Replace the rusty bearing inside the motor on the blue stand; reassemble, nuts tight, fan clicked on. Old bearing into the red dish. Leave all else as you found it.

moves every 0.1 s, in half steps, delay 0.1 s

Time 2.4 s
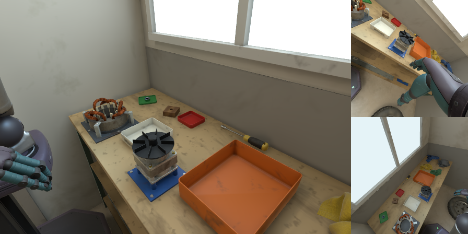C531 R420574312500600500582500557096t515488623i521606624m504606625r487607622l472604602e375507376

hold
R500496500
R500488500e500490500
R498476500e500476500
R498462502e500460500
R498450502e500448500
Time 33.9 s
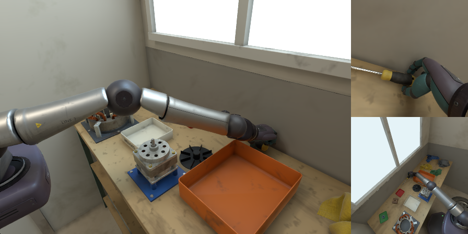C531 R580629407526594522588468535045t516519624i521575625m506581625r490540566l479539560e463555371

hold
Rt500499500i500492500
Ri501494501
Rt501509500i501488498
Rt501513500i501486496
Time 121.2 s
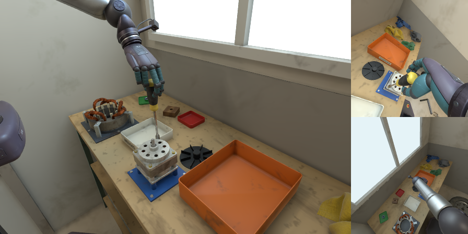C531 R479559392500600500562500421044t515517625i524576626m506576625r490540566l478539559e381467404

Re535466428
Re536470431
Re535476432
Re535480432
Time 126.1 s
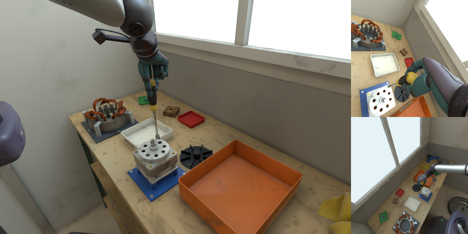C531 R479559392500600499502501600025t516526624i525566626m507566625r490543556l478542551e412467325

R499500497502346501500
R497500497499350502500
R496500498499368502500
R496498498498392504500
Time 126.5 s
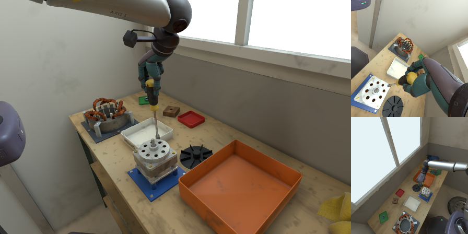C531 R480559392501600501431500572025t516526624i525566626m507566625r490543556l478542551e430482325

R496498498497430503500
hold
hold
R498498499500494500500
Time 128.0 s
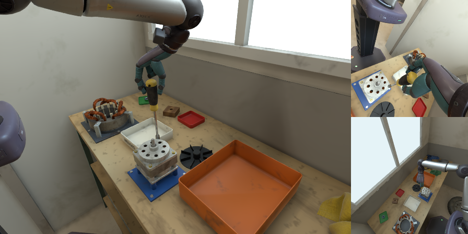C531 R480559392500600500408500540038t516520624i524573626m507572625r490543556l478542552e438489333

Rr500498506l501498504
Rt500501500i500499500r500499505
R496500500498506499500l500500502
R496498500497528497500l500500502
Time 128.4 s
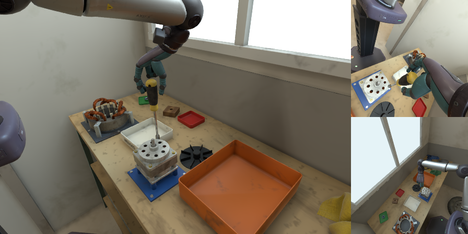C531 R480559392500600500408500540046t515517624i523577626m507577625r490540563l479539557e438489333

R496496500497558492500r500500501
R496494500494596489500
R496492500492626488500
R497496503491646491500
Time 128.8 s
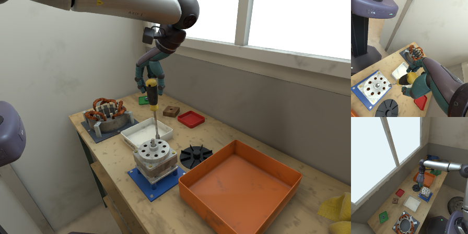C531 R480559392503600498419503559044t516517624i524576626m507577625r490540566l478539559e434485329

R498498504490656493500
R499500502489662495500
R502500501488662497500
R502500501487660499500
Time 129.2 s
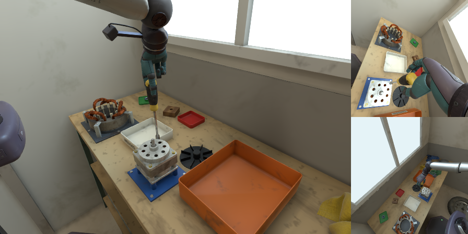C531 R480558392502599489483511598044t516518624i524576626m506577625r490540566l478539559e418470328

R503498499487656499500
R503496499488648501500
R503494499490642502500
R503494497494636504500
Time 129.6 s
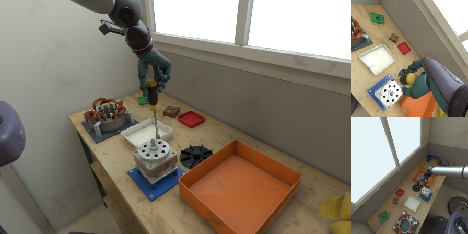C531 R479559392491598484552518584044t516518624i524576626m506577625r490540566l478539559e403458343

R503494497494634504500
R504494495495636506500
R505494494496642509500
R503494493498650510500
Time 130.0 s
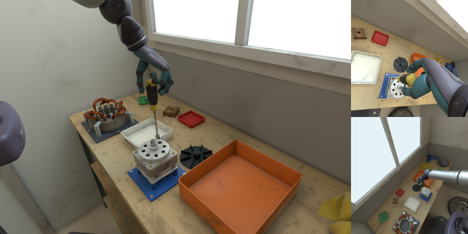C531 R479559392478597491593523529044t516518624i524576626m506577625r490540566l478539559e397455358

R502496490499656511500e521516565
R499498488501660512500e529520557
R497498488504662511500e535524549
R494500489507662510500
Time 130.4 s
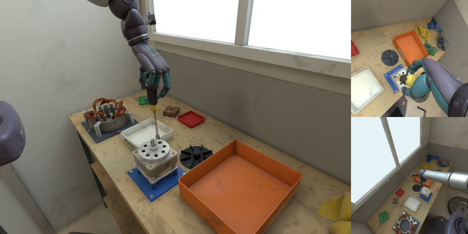C531 R480558392473595514580530448044t516518624i524576626m506577625r490540566l478539559e398456368

R491500491509662509500
R490500493511662505500
R487500494512662503500
R488500497513662501500
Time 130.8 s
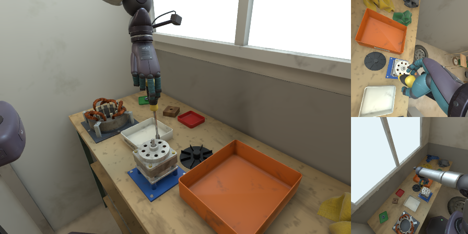C531 R480559391487594533524535409044t516518624i524576626m506577625r490540566l478539559e403460374

R487502500512660497500
R488506503513656495500
R488508503511638494500
R490508502510612493500e494496499
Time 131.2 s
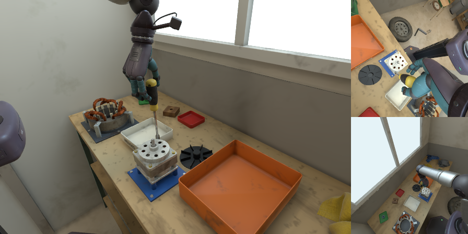C531 R479559392523591536442542430044t516518624i524576626m506577625r490540566l478539559e404461377

R494506499507572494500
hold
hold
hold
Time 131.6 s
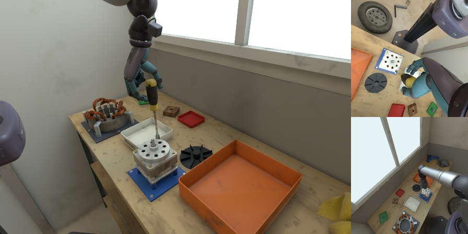C531 R479560392540588524418546466044t516518624i524576626m506577625r490540566l478539559e403461377

R498498499500502500500
hold
hold
hold
hold
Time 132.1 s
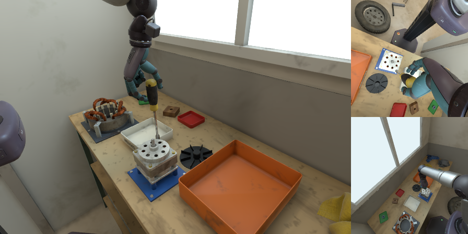C531 R479560392541588523417547468044t516518624i524576626m506577625r490540566l478539559e403460376

hold
R496500498
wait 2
R498498499
R498498499
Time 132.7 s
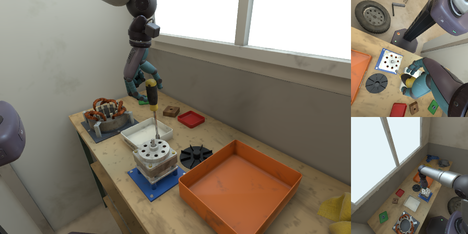C531 R479560392541588523417547468044t516518624i524576626m506577625r490540566l478539559e403460376

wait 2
Rt499505500i500494500m500496501
hold
Ri500494500m500495500
Rt500504500i500494500m500494500
Rt500501499i500498499m500498499
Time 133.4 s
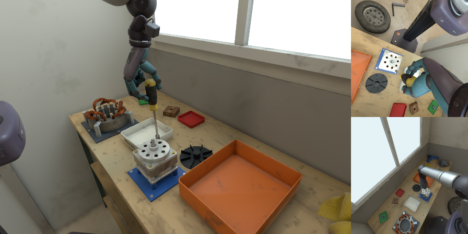C531 R479560392541588523417547468036t515521625i524571626m506573626r490540566l478539559e403460376

Rt501508499i499496499m500496499r500500499l501500499
Rt501515497i499493498m500494498r500500497l501500497
Rt501515497m500493498
Rt501511498i499494499m500493498r500500497
Rt501509498r500500497l500500498
R501500498501494498500t500510498l501501498
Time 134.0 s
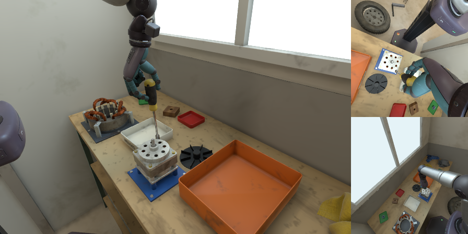C531 R478560392541588523417546468033t515524624i524570625m506573626r490540563l479539557e403460376

R502500496501472498500t500512497i499492498m500491497r500500497l501501498
R502500495501440498500t501514497r500500497l500501498
R506500492501400498500t501515497i499491498m500490497l500500498
R509498491501368498500i499492498r500501498l500500498
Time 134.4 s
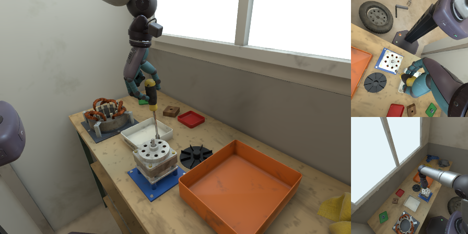C531 R479560392538588527421546460033t515524624i524569625m506573625r491540559l479540554e403460376

R512498492501346498500l500501498
R513498495501336498500
R513498500501332498500r499501499
R513498501501332498500
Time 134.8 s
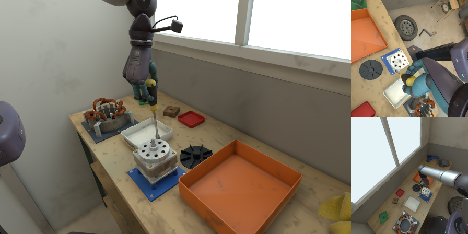C531 R479560391510588546467546418033t515524624i524569625m506573625r491541558l479541551e404460373

R511500505502330501500
R508500506502330501500t500514496r500501499
R507500510502330501500e511498461
R504498511502330501500e513498457
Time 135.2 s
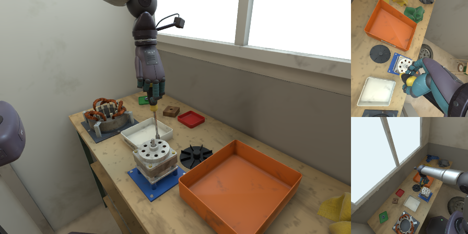C531 R480560392471588537542547422033t515524624i524569625m506573625r490542557l479541551e405460370

R500498513502332501500e514500456
R498498514502332501500
R494500513502332501500
R491500511502330501500
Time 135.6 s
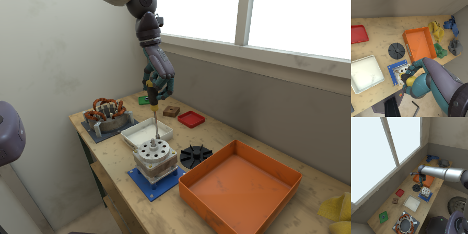C531 R480560392453588501587547482033t515524624i524569625m506573625r490542556l479541551e407460364

R489500510502330501500
R485500509501330503500
R484500506501330503500
R483500503501332503500e529516441
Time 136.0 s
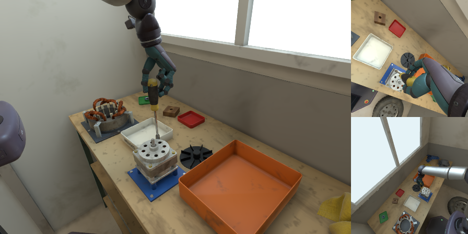C531 R480560393466588468575546548033t515524624i524569625m506573625r490542556l479541551e409460357

R483500499499332502500e530518439
R483500494499332502500
R484498493499330502500
R485498489499330502500
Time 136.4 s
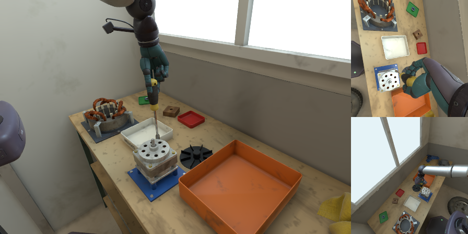C531 R479560393507588453501547588033t515524624i524569625m506573625r490542556l479541551e413462348

R489498486497330501500
R491500485497330501500
R494500484498330499500t499514497r500501499
R497500483498336499500
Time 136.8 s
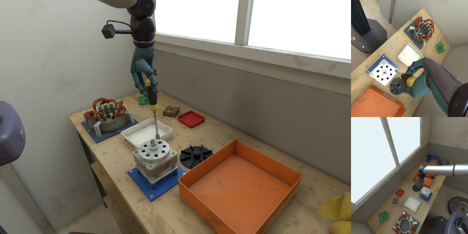C531 R479560393541588476433547557033t515524624i524569625m506573625r490542556l479541551e417466341

R499498484498356499500
R500498487498382499500
R501500492498422499500
R500500496
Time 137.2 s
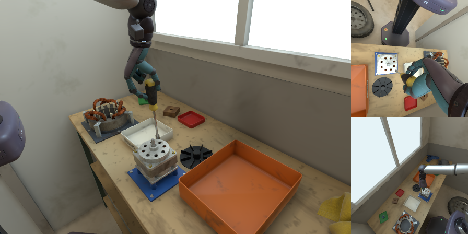C531 R478560392546588508411547499033t515523624i524569625m506573625r490543556l479541551e420469335

hold
hold
hold
hold
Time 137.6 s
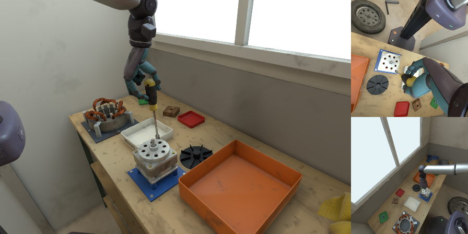C531 R479560392542589520414546476033t514523624i524569625m506573625r490543556l479541551e421470334

Rt500510498i499495499m500493498
Rt500503500i500499500m500498500
Rt500499500i500501500m500501500
R498498499t500497500i500503500m500504500
Rt500497500i500504500m500504500
Ri500503500
Ri500504500r500499502l500499502
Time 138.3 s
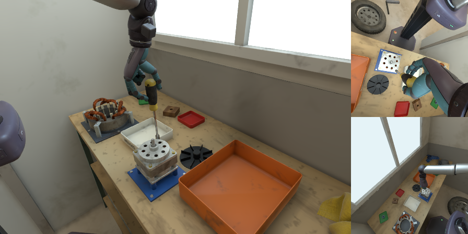C531 R479560392543588519415547476040t514520624i524573625m506577625r490543556l479541551e421470334

Rt501498500r500498504l500499503
R498498499500506500500m500499500r500499503
R497496501500530500500r500499506l501499505
R496494505500560500500e493492510
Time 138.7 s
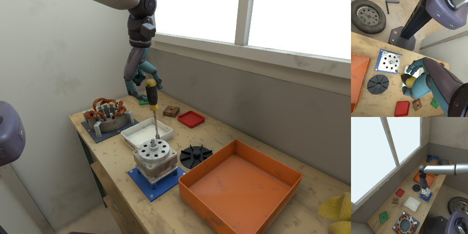C531 R479560392543588519415547477043t515518624i524576625m506577625r490541559l478540554e421470334

R496490509500600500500l500500503
R497490512500632500500r500500502l500500502
R500492513500654500500r500500502l500500502
R503494512500664500500
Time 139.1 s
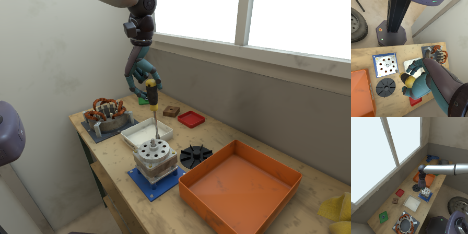C531 R479559392547588496414547521043t515518624i524576625m506576625r490541564l479540558e419468337

R506496511500668500500
R507496510501668498500r500499501
R509498509501668498500
R511498505501668498500
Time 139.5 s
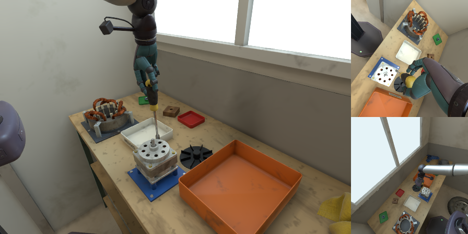C531 R479559393527588461460547579043t515518624i524576625m506576625r490540566l479539559e415464344

R513498501501670498500
R512498499501670498500e477486547
R513498495501670498500
R510498492501668498500
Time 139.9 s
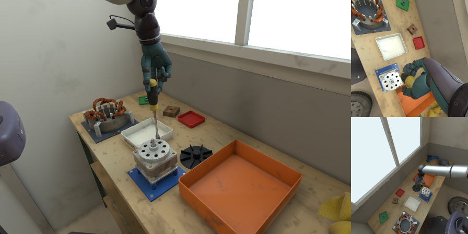C531 R479559393487588454535548581043t515518624i524576625m506576625r490540566l479539559e412461352

R509498489501668498500
R508498488501670498500
R504496486501670498500
R502498486500670500500
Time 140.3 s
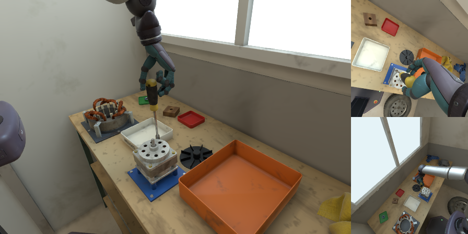C531 R480559392457588480585547525043t515518624i524576625m506576625r490540566l479539559e408460359

R499498484498670499500
R496498485498670499500
R493498486498670499500e490500533
R491498487498670499500
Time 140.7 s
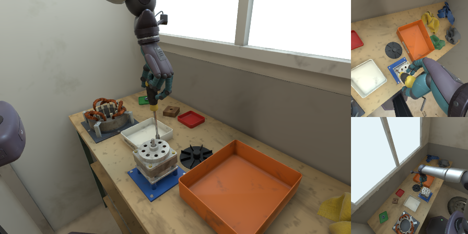C531 R480559392455588516578547459043t515518624i524576625m506576625r490540566l479539559e406459365

R488498488500668500500
R486500492500668500500
R485500495500668500500
R484500497499670502500
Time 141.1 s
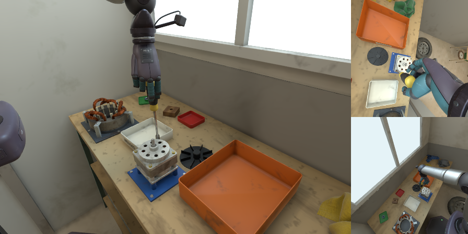C531 R479558392489588546509547412043t515518624i524576625m506576625r490540566l479539559e404459370

R484502501499670502500
R486504502499664502500
R487506505500644500500
R489508504500618500500e500504513
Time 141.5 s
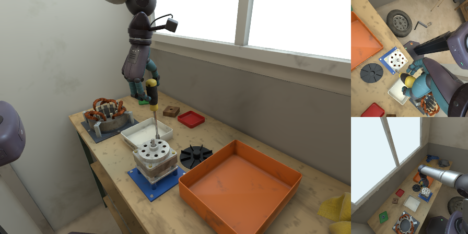C531 R479559392528588539438547437043t515518624i524576625m506576625r490540566l479539559e403460374

R493506501500578500500
hold
R498500499
hold
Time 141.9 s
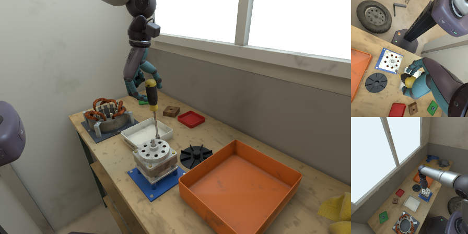C531 R479560392541588524418547467043t515518624i524576625m506576625r490540566l479539559e403460376

hold
hold
Rt500504501i500495500m500495500
hold
Rt500504500i500495500m500495500
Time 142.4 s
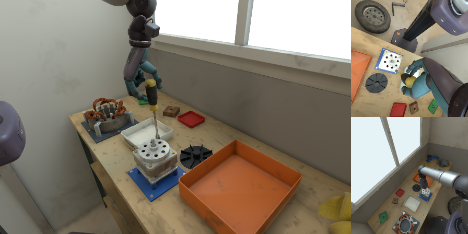C531 R479560392541588523417547469039t515519624i524574625m506574625r490540566l479539559e403460376

Rt500501500i500499500m500499500
Rt500507499i499497500m500497499r500500499
Rt501514498i499494499m500494498r500500497l500500497
Rt501518496i499491498m500491497
Rr500500497l501500497
R501500498501494498500i499489497m500488496r500500497l501501498
